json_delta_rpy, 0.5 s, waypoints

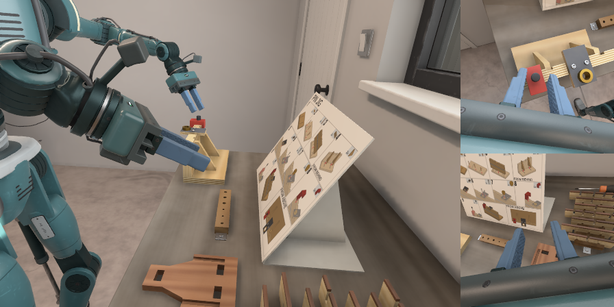R 478 -270 1084, 81 29 -51, 34 -94 1, 39. L 447 326 1014, 49 -31 -82, -56 -83 -2, 31. Base. Camera 504 -651 1240, 6 93 -37, 100 -5 5

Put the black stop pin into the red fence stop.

{"right": {"position": {"x": -0.2, "y": -0.4, "z": -0.4}, "rotation": {"roll": 0.1, "pitch": 0.1, "yaw": 0.1}}, "left": {"position": {"x": -1.9, "y": 2.4, "z": 83.8}, "rotation": {"roll": 0.0, "pitch": -0.3, "yaw": 0.3}, "grip": 0.47}, "base": {"forward": 0.1, "left": -0.1, "turn_left": 0.0}}
